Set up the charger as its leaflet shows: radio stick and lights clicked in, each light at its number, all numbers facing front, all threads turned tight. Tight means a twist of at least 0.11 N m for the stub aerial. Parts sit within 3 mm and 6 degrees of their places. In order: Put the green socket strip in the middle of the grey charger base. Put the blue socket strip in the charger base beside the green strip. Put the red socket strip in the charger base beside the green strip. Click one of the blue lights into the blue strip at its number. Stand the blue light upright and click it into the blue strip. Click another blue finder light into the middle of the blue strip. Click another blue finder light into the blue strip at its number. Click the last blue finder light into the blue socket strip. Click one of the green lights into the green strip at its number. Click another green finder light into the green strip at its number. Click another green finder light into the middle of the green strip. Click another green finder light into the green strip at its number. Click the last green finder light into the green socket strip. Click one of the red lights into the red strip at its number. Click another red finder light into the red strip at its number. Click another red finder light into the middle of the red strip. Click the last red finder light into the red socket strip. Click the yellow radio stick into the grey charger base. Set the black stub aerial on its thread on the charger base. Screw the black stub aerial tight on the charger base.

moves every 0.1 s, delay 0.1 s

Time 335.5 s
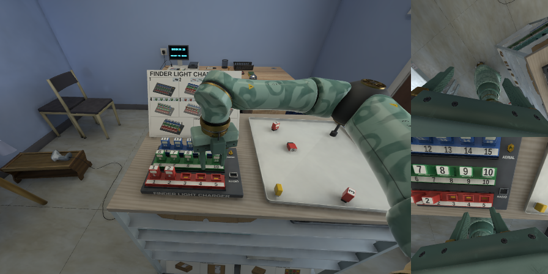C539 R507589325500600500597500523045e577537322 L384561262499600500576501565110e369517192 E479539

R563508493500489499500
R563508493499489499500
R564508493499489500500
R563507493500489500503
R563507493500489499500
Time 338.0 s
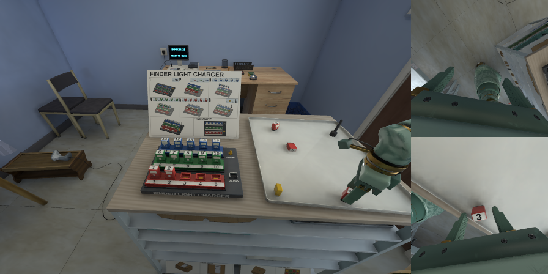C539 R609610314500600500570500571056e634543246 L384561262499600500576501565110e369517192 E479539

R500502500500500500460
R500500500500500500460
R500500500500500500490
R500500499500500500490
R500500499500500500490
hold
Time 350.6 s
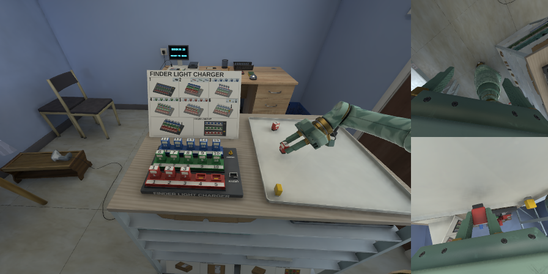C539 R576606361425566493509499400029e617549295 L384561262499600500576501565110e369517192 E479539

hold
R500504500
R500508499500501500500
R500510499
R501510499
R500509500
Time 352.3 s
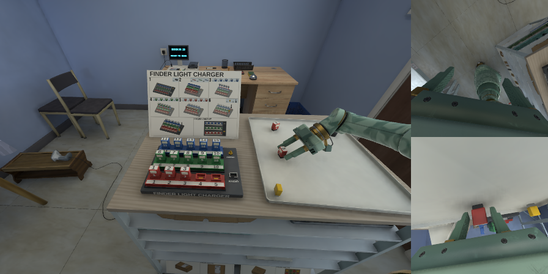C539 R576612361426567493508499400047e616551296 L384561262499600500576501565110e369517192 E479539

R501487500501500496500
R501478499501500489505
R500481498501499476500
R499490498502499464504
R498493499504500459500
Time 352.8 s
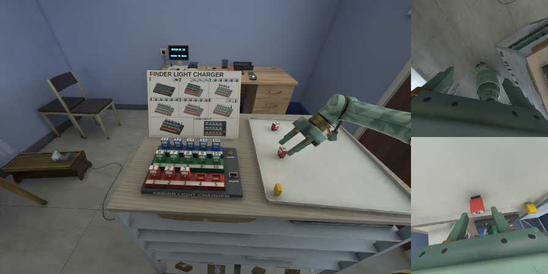C539 R576605361445584494508498400056e618547293 L384561262499600500576501565110e369517193 E479539

R498493500504500461500
R497491501503500469500e488490515
R496491500502500479500
R497494500501500488500
hold
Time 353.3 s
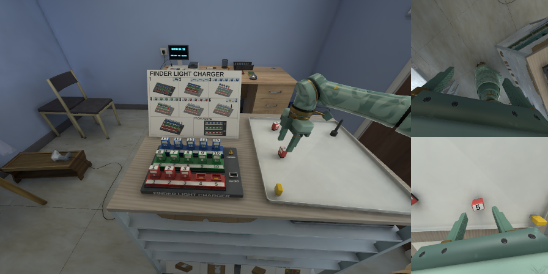C539 R575600361498600500508500400056e615541298 L384560262499600499576501565110e369517192 E479539

hold
hold
R503508500
R506517501500501500500
R505523501
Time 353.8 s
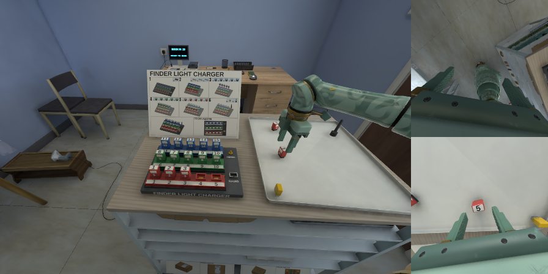C539 R576603361500600500507500400056e614541299 L384560262499600500576501565110e369517192 E479539

R502523501
R500516500
R500508500501500500460
R500502499500500500460
R501500500500500500460
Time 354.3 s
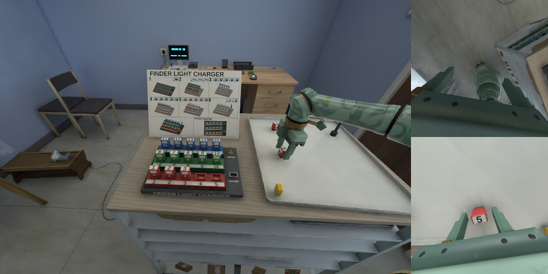C539 R577612361500600500507500400038e613544299 L384560262499600500576501565110e369517192 E479539

R500500500500500500471
hold
hold
R494483496500498500500
R486468492500495500500
R470469484500486500500
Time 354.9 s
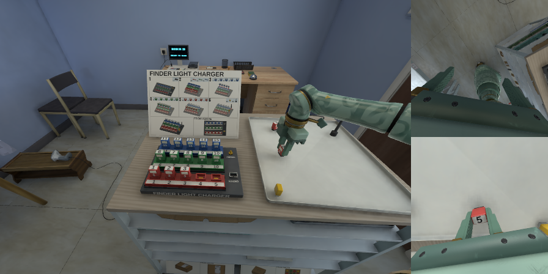C539 R575607360500600500509500400029e613543299 L384560262499600499576501565110e369517192 E479539

R455479477500475500500
R447486474500467500500
R446489472499464500500e484492515
R445490472500463500500e478491519
R446491472500462500500e475491520
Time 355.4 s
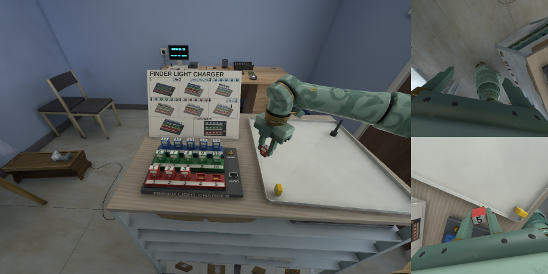C539 R549598348501600500558500419029e609540304 L384561262499600499576501565110e369517192 E479539

R446491472499462500500
R445490472499462501500
R446491472500465501500
R448491474500468501500
R457492478500476501500
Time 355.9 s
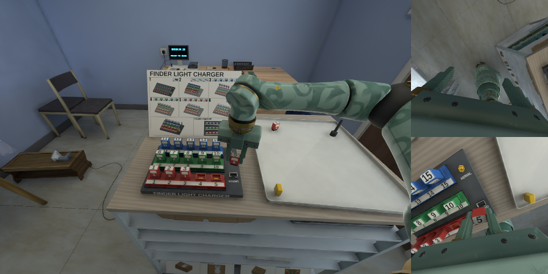C539 R520593334501600500597499474029e592535315 L384561262499600499576501565110e369517192 E479539

R468494484500485501500
R483497491500493501500
hold
R500499499
hold
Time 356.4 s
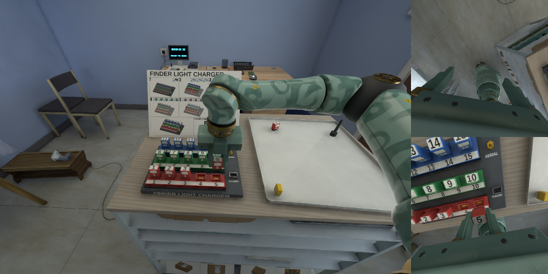C539 R508591328500600500600500494029e581533320 L384561262499600500576501565110e369517192 E479539

R500501500
R500510501
R500518501
R500521501
R501519500
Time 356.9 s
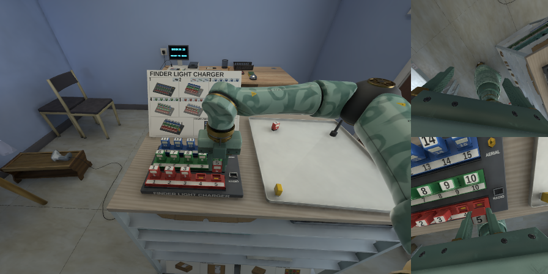C539 R508596328500600500600500494029e581536321 L384561262499600500576501565110e369517192 E479539

R501515500
R500511499
R500509500
R501511501
hold
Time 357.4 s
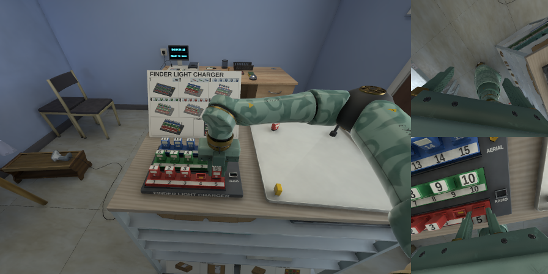C539 R508602329499600500600501494029e580540321 L384561262499600500576501565110e369517193 E479539

R501506501
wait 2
R500501501
R501497501
hold
R500497500
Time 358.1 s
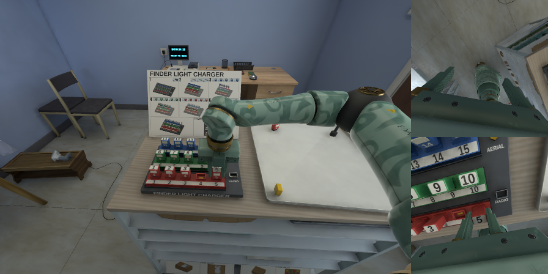C539 R508603328500600500600500494029e581540321 L384561262499600499576501565110e369517192 E479539

R500497500
hold
hold
R501500501
R501502501500500500510
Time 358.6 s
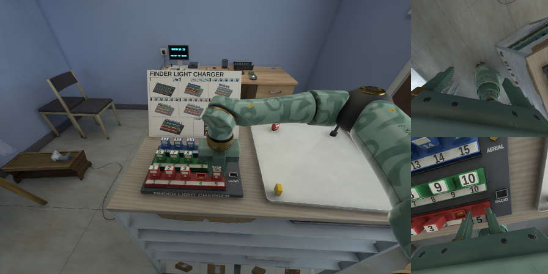C539 R508603328500600500600500494029e580540321 L384561262499600500576501565110e369517192 E479539

hold
hold
R500500499
R500496499
R500481499
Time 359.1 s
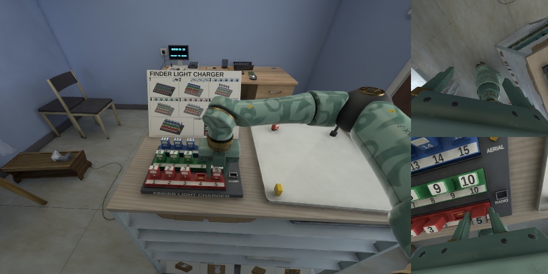C539 R508603328500600500600500494039e580540321 L384561262499600500576501565110e369517192 E479539

R501464500500498500500
R503454505500485500500
R507453512500470500503
R513471526500462500500
R519493538501458500503
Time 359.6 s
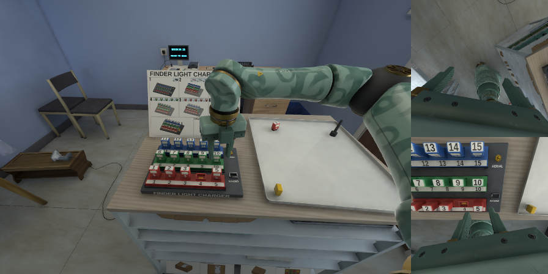C539 R510583333499600500597501524042e582530320 L384561262499600500576501565110e369517192 E479539

R521508542501457500500
R520514541501456500500
R519516539501456500500
R520517539501456500503
R520517540502457500500
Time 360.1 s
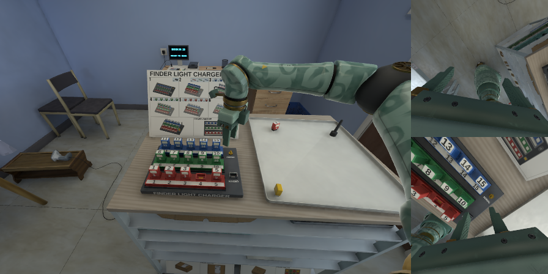C539 R521588354500600499549501587046e584528318 L384561262499600500576501565110e369517192 E479539

R521518542502457500500
R521518543501457500500
R521518543501459500500
R518516537502469500500
R515513528502480500500
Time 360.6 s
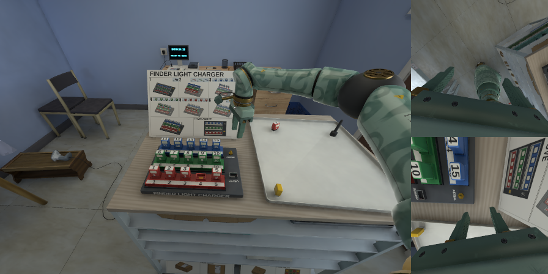C539 R532598377500600499474501597046e579531321 L384561262499600500576501565110e369517192 E479539

R509507515501490500500
R503502505501497499500
hold
R499500499501500500500
hold
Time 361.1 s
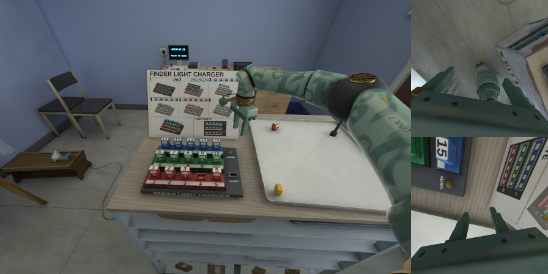C539 R535600382500600500461500592046e575534322 L384561262499600500576501565110e369517192 E479539

hold
R501500500
B501494500
B502482500
B502469500
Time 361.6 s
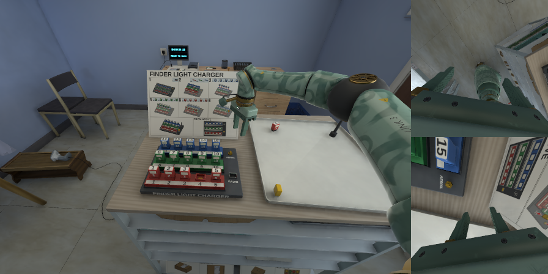C539 R536600382500600500461500592046e576534322 L384561262500600500576501565110e369517192 E479539

B503459500
B504451500
B505445500
B506441501
B505442500
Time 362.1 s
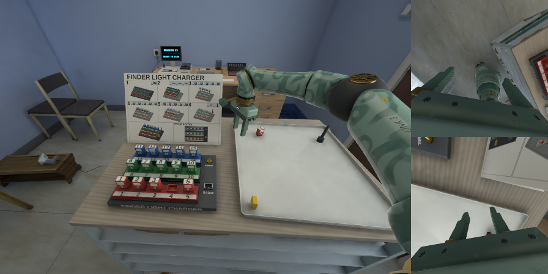C539 R535600382500600500461500592046e573534321 L384561262499600500576501565110e366517191 E479539

B504445500
B504451500
B504459500
B503470500
B502483500
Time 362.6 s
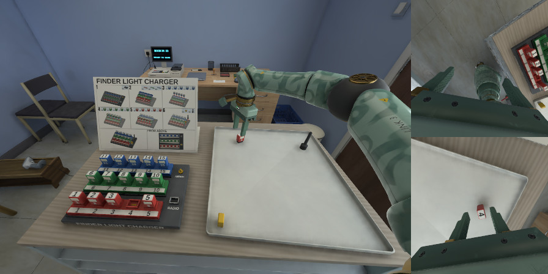C539 R535600382500600500461500592046e573534321 L384561262499600499576501565110e367517191 E479539

hold
hold
hold
hold
hold
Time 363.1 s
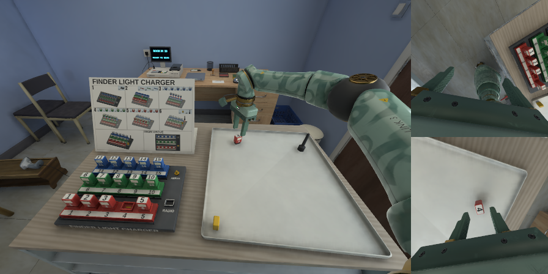C539 R535600382500600500461500592046e575534322 L384561262499600500576501565110e369517192 E479539

hold
hold
E506500
E526500
E549500
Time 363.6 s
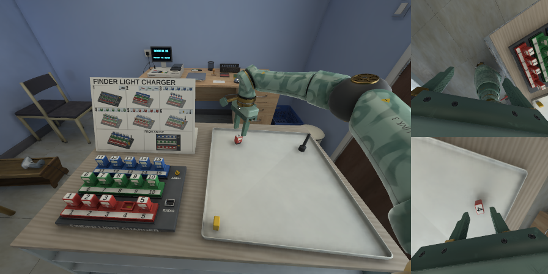C539 R538600382500600500463500593046e577534321 L385561264499600500577501564110e368517194 E480539

E560500
E548500
hold
hold
hold
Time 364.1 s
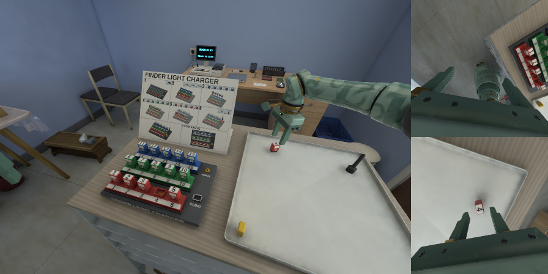C539 R573600368500600500485500599046e596534300 L396561289499600500590501544110e364517225 E493539

hold
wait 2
R501509499
R501518499
R501524500
R501523501
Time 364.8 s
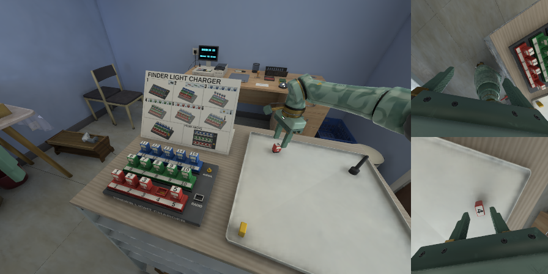C539 R574604367500600500486500599046e597536300 L397561290499600500590501543110e364517226 E493539

R500516500
R500508499500500500460
R500502499500500500460
R500500499500500500460
hold
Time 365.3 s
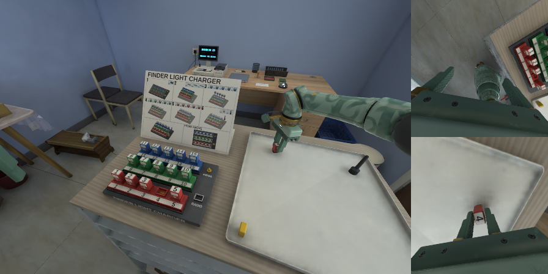C539 R574612368500600500486500599019e596540300 L397561290499600500590501543110e364517226 E493539

R500499500
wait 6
R501499499
hold
hold
hold
R494482496500501500500
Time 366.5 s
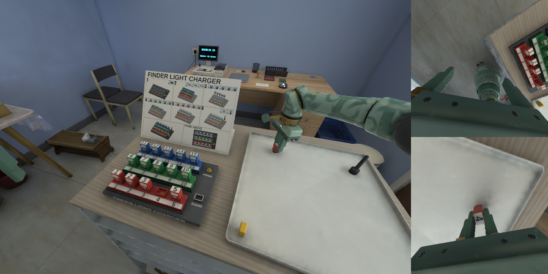C539 R574612368500600500486500599019e596540300 L397561290499600500590501543110e364517226 E493539

R484466491
R467467482500503500500
R452479475499505500500
R444486472499506500500
R442489471499506500500
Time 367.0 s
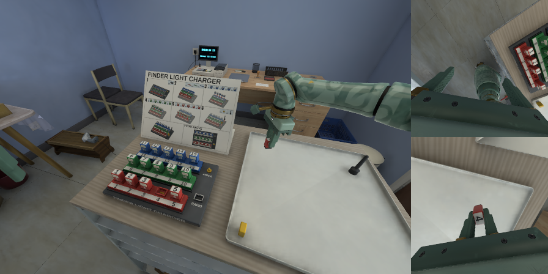C539 R558599360500600500492500600019e597533299 L397561290499600500590501543110e364517226 E493539

R442489470499507501500
R442489470499507501500
R443489471499507500500
R442490470500508500500
R442489471500508500500
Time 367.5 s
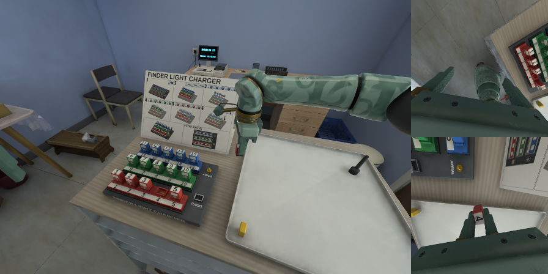C539 R526593344501600500505500600019e587529303 L397561290499600500590501543110e364517226 E493539

R443489471499507501500
R443490471499507501500
R443490471500507500500
R443489471500507500500
R443489471500507501500
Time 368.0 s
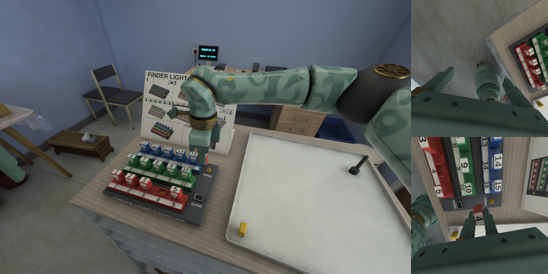C539 R494587329501600500520500598019e566526308 L397561290499600500590501543110e364517226 E493539

R444492471500506501500
R447497473500506500500
R461509481500504500500
R477519489501503501500
R491515496
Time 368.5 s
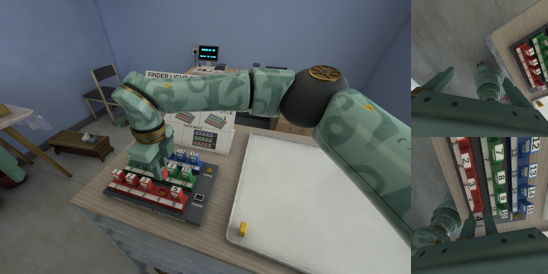C539 R468588316501600500530500595019e541526306 L397561290499600500590501543110e365517227 E493539

R498505499
R500500499
hold
R500501500
R501510500
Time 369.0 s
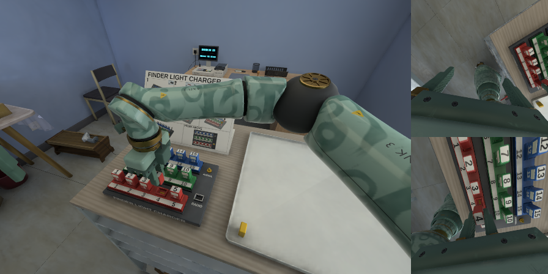C539 R467591315500600500531500595019e539529306 L397561290499600500590501543110e364517226 E493539

R501519500
R501522500
R500520500
R500515499
R500511499
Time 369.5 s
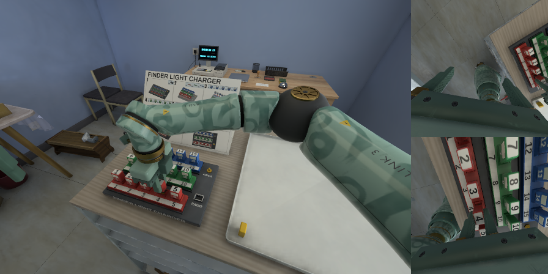C539 R467600315500600500531500595019e538534307 L397561290499600500590501543110e364517226 E493539

R501510500
R501511500
R501510500
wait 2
R501501500
R501498500
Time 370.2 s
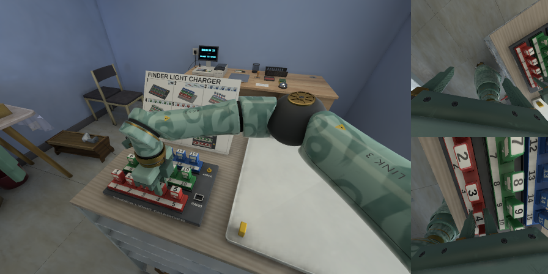C539 R467603315500600501531499595019e538537307 L397561290499600500590501543110e364517227 E493539

R501497500
hold
hold
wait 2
R501500499
R501501499500500500518
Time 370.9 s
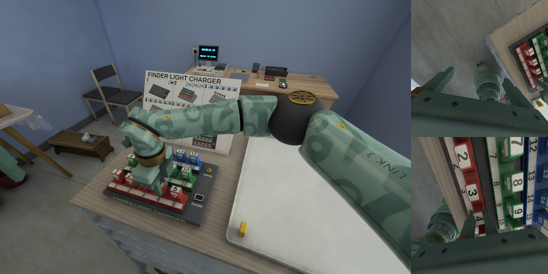C539 R467603315500600500530500595019e538536307 L397561290499600500590501543110e364517226 E493539

hold
R500500500
hold
R500497499
R500481499
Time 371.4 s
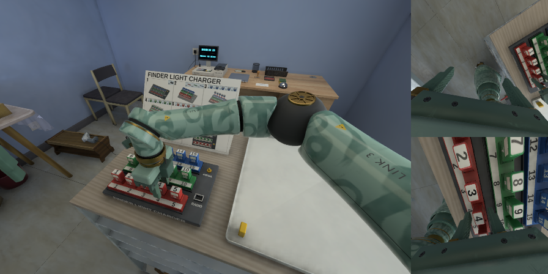C539 R467603315500600500530500595037e538536307 L397561290499600500590501543110e364517226 E493539

R502465499
R512459494500501500500e513479501
R523463489500502500500e525482503
R537483484500502500500e537490505
R548505479499502499503
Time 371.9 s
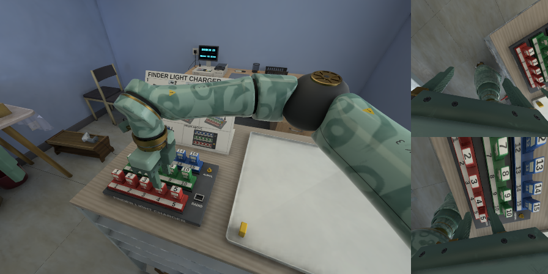C539 R472587313500600501532499595037e545527307 L397561290499600500590501543110e364517226 E493539

R553515478499503499500
R554516477499503499500
R553516476499503499500
R553516476499503499500
R553516477
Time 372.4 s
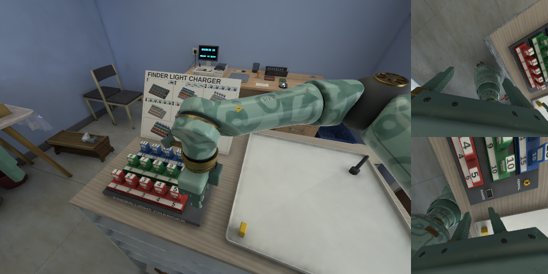C539 R498592301500600501536500593040e571530308 L397561290499600500590501543110e364517226 E493539

R550516478499502499500
R541513481
R531509485
R517505492500501500500
R506502497
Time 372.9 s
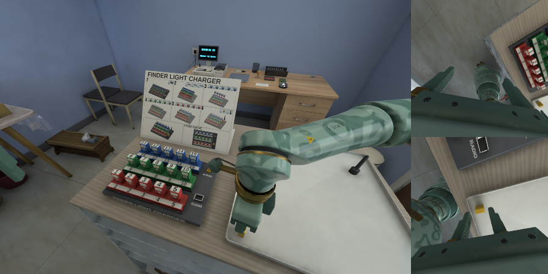C539 R522599291500600500539500592040e593534301 L397560290499600500590501543110e364517226 E493539

hold
R500500499499500499500
hold
R500501500
R500509500
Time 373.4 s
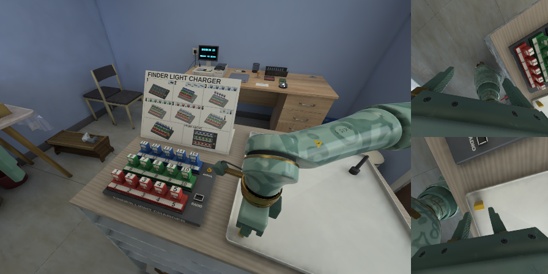C539 R523600290500600500540500592040e595535301 L397561290499600500590501543110e364517226 E493539

R499518499
R499524499
R500525499
R500517500
R500508500501501500460
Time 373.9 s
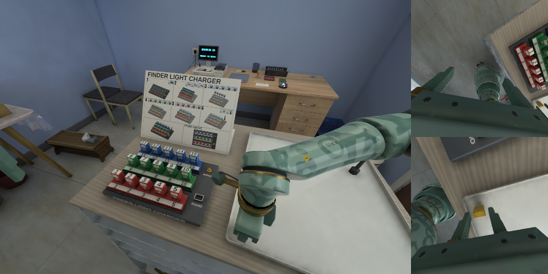C539 R523610290500600500540500592040e594541301 L397561290499600500590501543110e364517226 E493539

hold
R500500499500500500500
hold
hold
hold
R496484503500501500500
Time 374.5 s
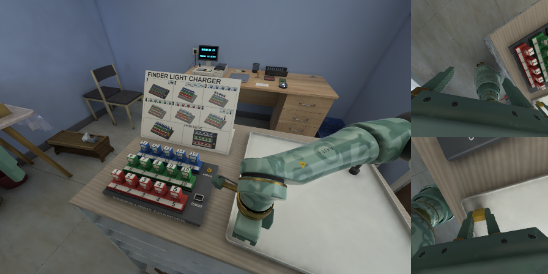C539 R523612290500600500540500592025e593542302 L397560290499600500590501543110e364517226 E493539

R491469507500505500500
R482471513500520500500
R476481517500536500500
R474488519500542500500
R475491520500543500500
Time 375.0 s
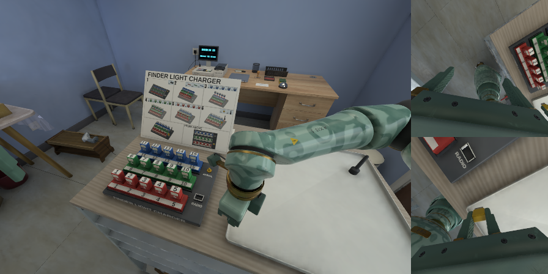C539 R516601295500600500565500576025e588538304 L397561290499600500590501543110e364517226 E493539

R476493519500543500500
R476493518501543500500
R475493519501543500500
R475493519500540501500
R478494517500531501500
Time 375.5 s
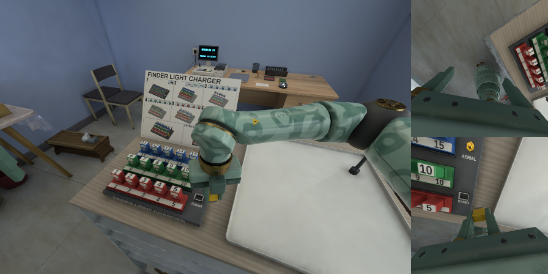C539 R502597306501600500600499504025e575541308 L397560290499600500590501543110e364517226 E493539

R482495514501521500500
R490497507501511500500
R496498502
hold
hold
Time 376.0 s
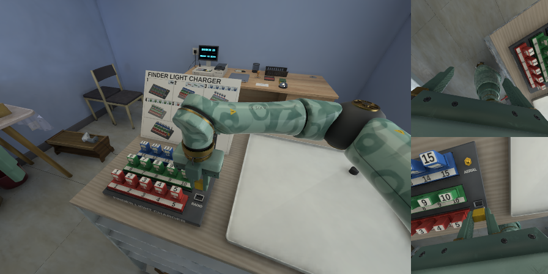C539 R495595312500600500595500469025e567542309 L397561290499600500590501543110e364517226 E493539

R500510500500500500500
R499519500
R499522500
R500519500
R501516499
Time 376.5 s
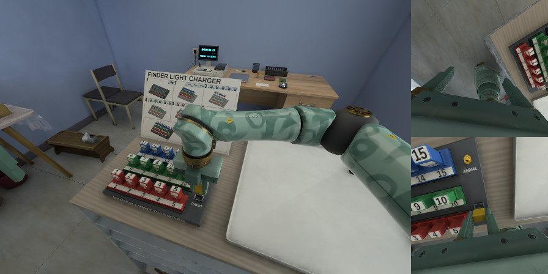C539 R494601312500600500595500469025e567545309 L397561290499600500590501543110e364517226 E493539

R501512499
R500510500
R501512501
hold
hold
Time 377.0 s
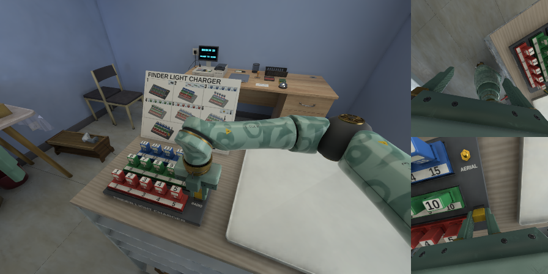C539 R494607313500600500595500469025e567549309 L397561290499600500590501543110e364517227 E493539

hold
R502501501
R502498501
R502497501
hold
hold
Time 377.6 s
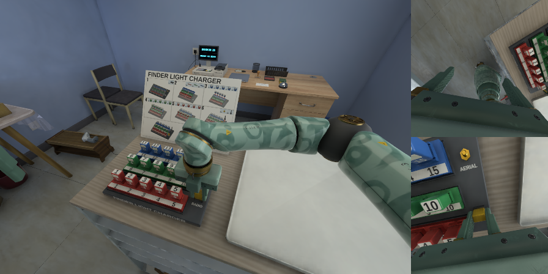C539 R494607312499600499595500469025e567549309 L397561290499600500590501543110e364517226 E493539

hold
hold
R501499501
R501500501501501499510
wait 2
R502500501500500500500
